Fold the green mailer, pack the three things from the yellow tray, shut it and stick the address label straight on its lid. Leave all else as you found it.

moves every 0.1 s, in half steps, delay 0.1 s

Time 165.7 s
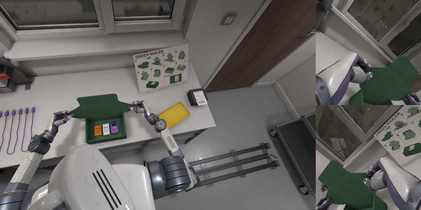C563 R484718353401511513512492599000t517537623i522550626m507548625r487546621l472549609e569713252 L403718335584511554553509416000t516459624i521446625m505448625r488451622l472450609e370703209

R497498484497526499500 L506500487496476499500
R497498478502526499500m500491494 L511500482498474501500
R495498468502524499500m503493496 L519500475501476502500
R492498463504522499500 L523500469503478503500
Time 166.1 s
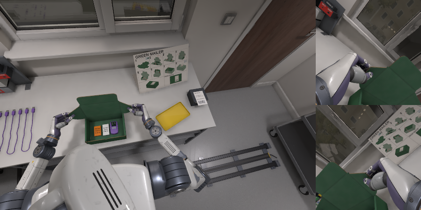C563 R484718349405512530529492595000t516538623i522550626m503548624r487546621l472549609e578707253 L405718332573512567567508426000t516459624i521446625m505448625r487451621l472450609e379706201

R487500460504520501500 L528500470505482503500
R480500460504516501500t501529486m500490494 L533502472506486500500
R474502460504510501500 L537502477506490500500
R470502466507506502500 L538502481504494501500
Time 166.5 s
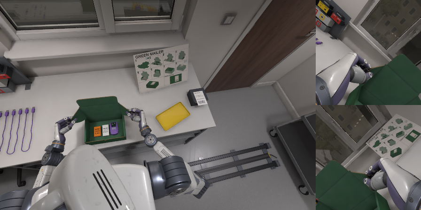C563 R482718343409511541540489591000t516537623i522550626m505548624r487546621l472549609e575709246 L409718327565511575574511434000t516459624i521446625m505448625r487452621l472450609e392710195

R477502480 L530502490
R484500491m501492495r501500500 L520502497502502499500
L513500502
hold
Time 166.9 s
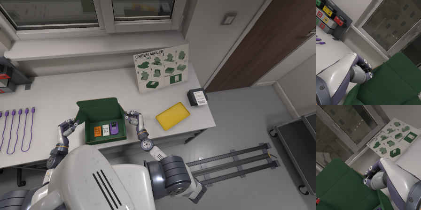C563 R480718340411509545543487589000t517536624i522550626m505549624r488545621l472549609e571710241 L412718325562510578577513437000t516460624i521446625m505447625r487452621l472450609e403711191

Rt501531485m500490495r499501501
Rt500524489i498484492m500492496 L513500502t499475488i499515493m500507497r501504498
R490504491502496499500t500509497i499494498m501498499r500500499 L511502494502506499500t499491497i500505498m500502499r501501499
R492506484t501499500i501501500m502501500r501500499l500501500 L508504487504506501500t500501500i500499500m500499500r500499500l500499500
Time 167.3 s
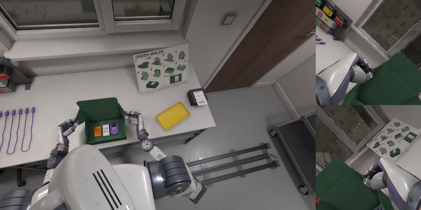C563 R480718339411509545544487589000t516536624i520551626m504549624r488546621l472549609e571710241 L412718325562510577576513437000t516460624i521445625m504447625r487452621l472450609e404711191

R492506482504496501500t501497500i501503500m501503500r501503500l500504500 L508506487504506501500t500503500i500497500m500497500r500497500l500496500
R489504485504496501500t500496500i501507501m500505500r500505500l500505500 L514504491504506501500t500505500i500495500m500495500r499495500l499495500
R478504484t499486500i501521499m500516501r500520502l499520501 L526502495504504501500t499517499i500484499m500486500r499476500l500479500
R466504482t499480499i501529496m500521501r500522501l500524500 L539502497t499518500i499480499m500479500r500480501l500480500
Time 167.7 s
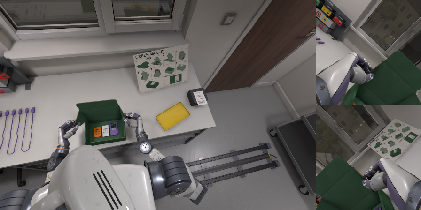C563 R479719336411508544543485589008t517531624i521554627m505553624r488550621l472553609e571710240 L413719322564508576575515436009t516465624i521440625m504442625r487447621l472445609e407711190

R458504482t499487500i500526494m500517501r500517500 L546502499i499481498m500480499r501487500l500485500
R458502487t499498500i499519495m500510500r499510499l501509499 L546502504t500505500i500488499m500485499r501493500l501492500e533506504
R459502493i499500502m500504500r499506500 L541500509e528506507
R463502498i500492503 L535500511i500500501m500498500e523506511
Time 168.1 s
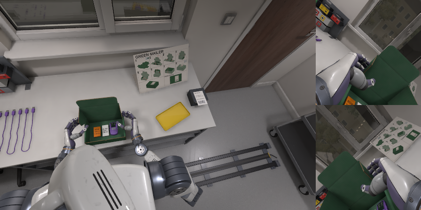C563 R471719333410508544542485589049t515517624i521585621m504576625r488572621l472576609e566712238 L421719322564508577575515436048t515480624i521417624m504418624r487427621l472425610e414712189

R470502499t500502500i500490503 L529500511i500504501m500502500
R476502498m499498500r500501500 L523502507i500507501m500504501
R486502496i500496501 L516502503i501508500m500506501
R494502496i500495500m500498500 L510502499i501509500m500506501
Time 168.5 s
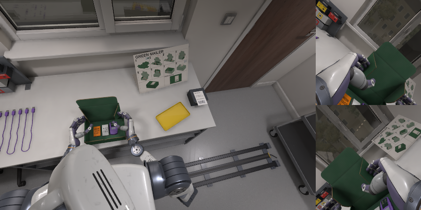C563 R466719332410508544542485589043t515519624i521577625m504576625r487575622l472576609e561714237 L427719324564507576575515436047t515481624i520418625m504419625r487425621l473423610e418713191

R499500496500498500500 L503500495500502500500i501508500m500505500
R506500494500494500500i500496499 L497500491500506500500i500507500m500503500
R528500490500488500500i500497500 L477500480500512500500
R551500489500482500500 L456502470498518501500
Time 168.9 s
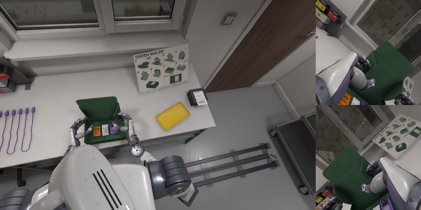C563 R468719330409508540539485591040t515519624i521573625m504574625r487575622l472576609e565713238 L426720322567507574572515433039t515481624i521427625m504425625r487425621l473423610e414712189

R557496506499474496500 L446496483495526504500
R552488523497468491500 L445488500494534506500
R546482535494464489500 L444484515492536507500i500500501
R544484536494464489500i500502500 L443484517490536508500i500499501e344440551
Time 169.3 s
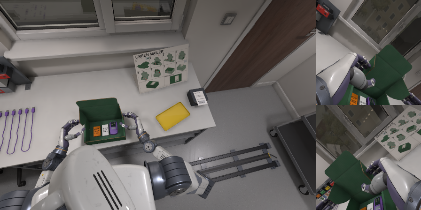C563 R477718332404512524522485596039t515519624i521572626m504574625r487575622l472576609e579706247 L417718319579512560559515421039t515481624i521428625m504426625r487425621l473423610e392707190

R542484537496464487500 L447484518489536512500i500498500e365436556
R540486537499466484500 L449486519491534516500e385434560
R536488538500468481500 L452488520493532517500e403434562
R534490539501470478500 L455490522494530519500e419438561
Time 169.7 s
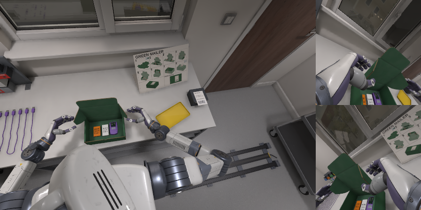C563 R485715338402522499496486599040t515519624i521574626m504574625r487575622l472576609e596687270 L407716322589522539537513408039t515480624i521426625m504426625r487425621l473423610e364695201

R526492540503470478500 L462492525494528521500e437448564
R516492541506472479500e503424577 L470492531497528522500
R504494543508474478500e490444569 L479494539500526525500
R494498546509474478500e483452567 L485496543503526527500
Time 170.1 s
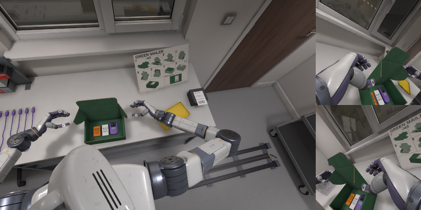C563 R489715347410538480472485595040t515519624i521574626m504574625r487575622l472576609e600665293 L399715328591538517513514402040t515480624i521426625m504426625r487425621l473423610e349683217

R494498538509482482500 L493500534503518520500
R496498518505490490500 L496500518
hold
L501498496500500500500
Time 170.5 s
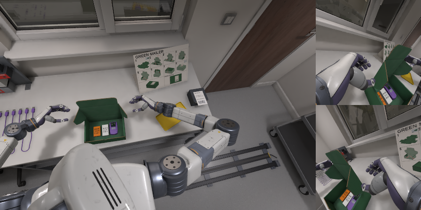C563 R489715351415546474463484592040t515519624i521574626m504574625r487575622l472576609e598661300 L398715333588546511503516401040t515480624i521426625m504426625r487425621l473423610e347682224

hold
hold
hold
R462498494501502502500t500502500i500497500m500498500r500497500l500497500 L531500511t500498500i500502500m500502500r500502500
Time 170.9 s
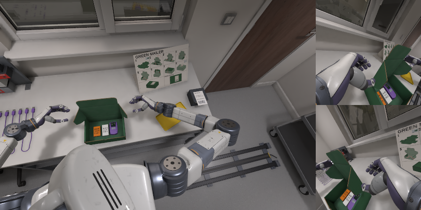C563 R489715351415546474463484592040t515519624i521574626m504574625r487575622l472576609e598660300 L398715332588546510503516401040t515480624i521426625m504426625r487425621l473423610e347682224

R426498487503504501500t500505500i500494500m500495500r500495500l500494500 L562498521503502501500t500496500i500504500m500504500r500505500l500503500
R410500484r500495500 L580498526t500496500i500504500m500504500e502506537
R418500488502504499500t500504500i500494500m500495500r500495500l500495500 L575498523502498499500t500496500i500504500m500504500r500505500e496492537
R430498488500508500500t500504500i500494500m500495500r500495500l500495500 L566500516500492500500t500496500i500504500m500504500r500505500l500503500e490482533
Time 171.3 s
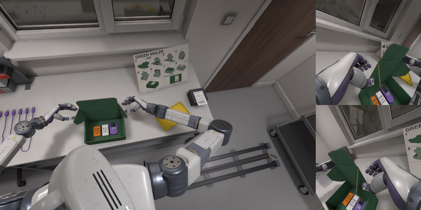C563 R474715349415546476465483592030t515524624i521568626m504569625r487569622l472570609e592671302 L411715337588546511503517402031t515476624i521430625m504430625r487430621l473426610e348683230

R442498486500510500500t500504500i500494500m500495500r500495500l500495500 L558498508500490500500i500504500m500504500r500505500l500503500e490482527
R458498489500508500500t500505500i500494500m500495500r500495500l501495500 L543498502500492500500t500496500i500504500m500504500r500505500l500504500e492486520
R470498493500506500500t501500500i500499500m500495500r500495500l501495500 L530498502500494500500t501501500i500504500m500504500r500505500l500504500e494488515
R480498496501506502500m500495500r500495500l500495500 L516500505500494500500i500504500m500504500r500505500l500504500e496490512
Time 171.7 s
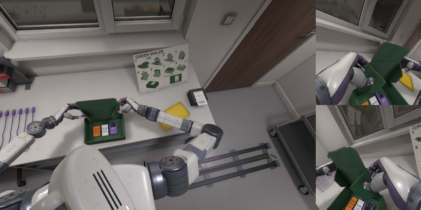C563 R466714347414547480470483594020t513528624i521562626m504563625r487564622l472564609e588680300 L420714338587546515508517402024t513474624i521435625m504435625r487436621l473430610e346680234

R489500499501506502500m500495500r500495500l500496500 L510500505i500499500m500504500r500505500l500505500e495492510
R494500502m500495500r500495500l500496500 L503502503500496500500m500504500r500505500l500506500e496494508
R497500503t502502500i500497499m500500499r500496500l500497500 L501502504m500505500r500505500l500506499e498496507
R497502503t503509499i500494499m500499499r500497500 L499502504m500502500r500505500l500506499e499498504
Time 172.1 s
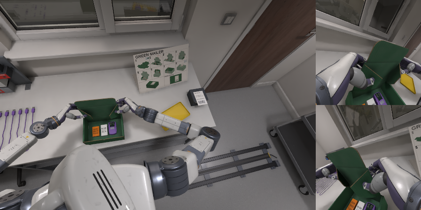C563 R464714347413546483473483595021t513525624i521563626m504559626r487557622l472558609e586685298 L421714339587546518511517402025t514477624i521434625m504440625r487443622l473437609e345678236

R497504503t503510498i500494499r500498500l500498500 L501504504t502484496i500508498m500502498r500499500l500503500e500498506
Rt502509498m500498499 L501504502t504468490i499516495m500506497e499498504
R498504501t501509498i500494498m500497499r500498500l500498500 L501504502t505460482i499520492m500510495e501500502
Rt500509498i499494498 Lt503472487i499518492m500510495r501502499
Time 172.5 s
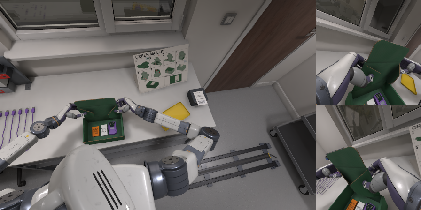C563 R463715347413546483472483595016t515529624i521561626m504558625r487555622l472556609e585685298 L421715339587546518511517402003t516460621i521441624m504443624r487442622l473440609e345678237

Rt500510498i499493498m500497500 Lt502477489i499520492m501512495r501506498l500503500
Rt500510498i499493498r500497499 Lr501505498
Rt500511497i500492498m500496499l500499500 Lt502476488i499521492m501513495l500503500
Rt500512496i500491497m500495498r501497499l500498500 Lt502473487i500522491m500514494r500502499l500503500
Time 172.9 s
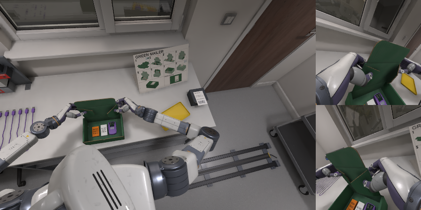C563 R463715347413546483473483595011t515532624i521559625m504556625r487553622l472555609e585685298 L421715339587546518511517402001t516460621i519443624m506445624r488447620l473443609e345678237

Rt500513496i500490497m500495498r501497499
Ri499490497
Rt500512497i499490497m500496499
Rt500513496i499490496m501495498r500498499l500499500 Lt501471485l500501500
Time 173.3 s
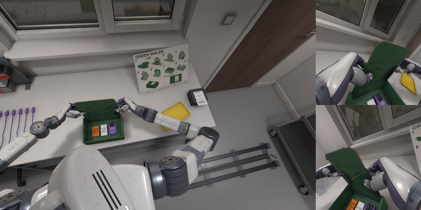C563 R463715347413546483473483595005t515536623i521556625m504554624r488551621l472553609e585685298 L421715339587546518511517402001t516462622i518445624m506446624r488448620l473446609e345678237

Rt500514495i499489496m501495498r500498499l500498500
Rt500514495i499489496m500494498r500498499
Rt500515495i499489496
Rt500516494i499488496
Rt500518493i499487495m501494497l501499500e500506494 Lt500471485r500502500
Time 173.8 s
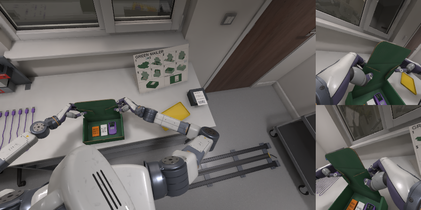C563 R463715347413546483473483595001t514538623i521555625m504552624r488550621l472552609e585685298 L421715339587546518511517402001t516462622i518445624m506446624r488448620l473446609e345678237

Rt500519493i499486495m501493497r500498499l501498500e498514488
Rt500520492i500485494m501492497e496520482
Rt501522491i500484493l500499500e493522479 Lt499471486r501503499
Re492526475
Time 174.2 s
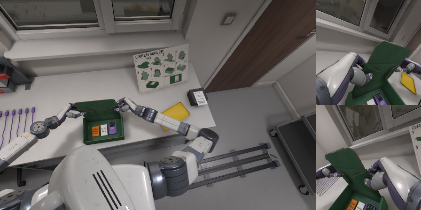C563 R463715348413546483473483595000t514538623i521554625m504552625r487549620l473550609e584689295 L421715339587546518511517402001t516462622i518445624m506446624r488448620l473446609e345678237

Rt501524490i498483493m500491496e489532472
Rt501525489e485538467
Rt501526488i499482492m501491495e478542461
Rt501527487m502490494e472550455
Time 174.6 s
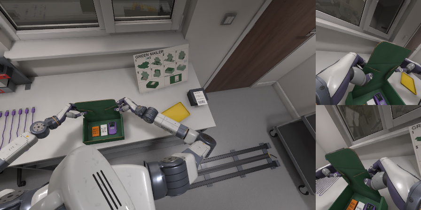C563 R463714348413546483473483595000t514538623i520554625m503551625r487549620l472550609e582694291 L421715339587546518511517402001t516462622i518445624m506447624r488449620l473446609e345678237

R500504500t502528486i500481491e463556447
Re450562441 Lt498472486i501520490r500503498
Rt501530485i500480490e438562436
Re436556441 Li500519491
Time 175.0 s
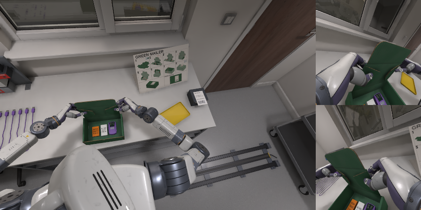C563 R463715348413546483473483595000t515538623i522553625m505551625r487549620l472550609e575704281 L421715339587546518511517402001t516462622i520445624m506447624r488449620l473446609e345678237

Rt501532484m500489494r501498500 Li497516492
Rt501533483i498479490
Lt497472486i499518491
Rt501535481i498478489m497488493r500498499 Lt497472486i500519491
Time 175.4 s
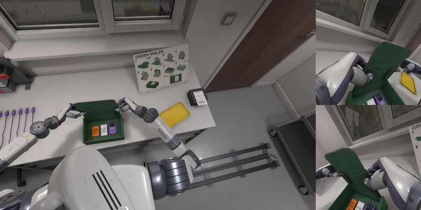C563 R463715348413546483473483595000t515538623i521553625m509551625r488549621l472550609e567711273 L421715339587546518511517402001t516462622i519445624m506447624r488449619l473446609e345678237

hold
L500500500
Lt496472486i496515493
hold
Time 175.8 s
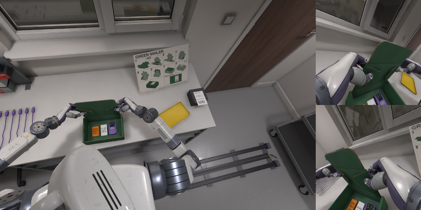C563 R463715347413546483473483595000t514538623i521553625m503550624r488548621l472550609e568711273 L421715339587546518511517402001t516462622i524445624m507447624r488449619l473446609e345678237

hold
Li500519491
Lt498476490
R500504500 Lt498488496i502509497m499505498r500501499
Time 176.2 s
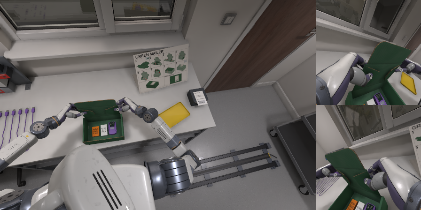C563 R463715347413546483473483595000t514538623i521553625m502550624r488549621l472550609e567711273 L421714339587546518511517402001t515462622i518445624m506447624r488449619l473446609e345677237

R500506500 Lt501500500i502499500m501499500r500499500
R501508502 Lt501502499i501496500m501497500r500497500l500497500
R501510502 Lt500504499i500495500m501495500r500495500l500495500
L486504496503506501500t500513500i501486500m501487500r500487501l500482500
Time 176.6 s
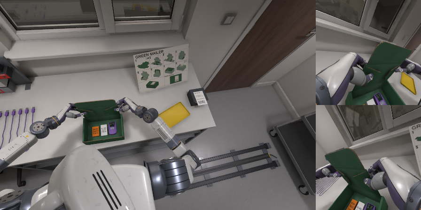C563 R463715347413546483473482595000t514538623i521553625m502550624r488548620l472550609e568711273 L421714339587546518511517402005t515464623i519443624m506444625r488447619l473446609e345677237

R500510500t500535481i498477488m503488493 L467504490505512503500t500521501i501482501m500483500r500483502l500479500e504510480
L444502483506514500500t500520501i501486501m499487500r500486502l500483500e499502473
L428496480506512500500t500512501i501493501m498492500r500488501l500491499e494492468
L418486481506514504500t500500501e487478473
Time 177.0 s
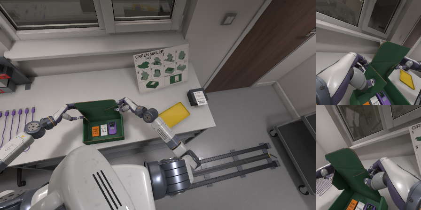C563 R463715347412545483473482595000t514538623i521553625m502550624r488548620l472550609e568711273 L416715337587547513504520402042t515484623i520426625m506427625r488430621l473424610e345678234

L419474485506516513500t500495501i501499500m499498500
L434464493507520521500m499499500
Rt499535481m504487492r500499500 L456460500508524525500
L469460502509526527500
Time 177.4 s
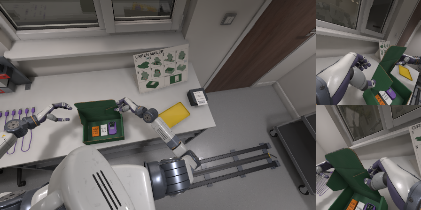C563 R463715347413546483473482595000t514538623i521553625m502550624r488548620l472550609e568711273 L400711333585553506492524403045t515484625i521424625m505424625r488423622l472421609e342672230

L473460503509526527500
L480462496511526528500
L485464492513526527500
L491468486517524526500
